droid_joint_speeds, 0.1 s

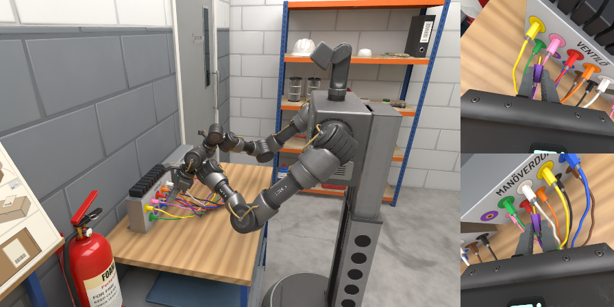R joints 42 6 -39 93 22 -103 38, 659 -147 140, 51 -15 -85, -39 -92 -7, 15. L joints 39 9 -33 95 27 -102 26, 663 200 140, 51 14 -85, 37 -93 7, 15. Torso joints 776. Base. Camera 209 1125 771, 20 -90 -40, -98 -21 0

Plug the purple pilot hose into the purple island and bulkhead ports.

[0.04, -0.40, 0.24, -0.30, -0.25, 0.08, -0.55, 1.00, -0.05, -0.24, 0.36, -0.12, -0.22, 0.06, -0.63, 1.00, 0.000, 0.000, 0.000, 0.00]
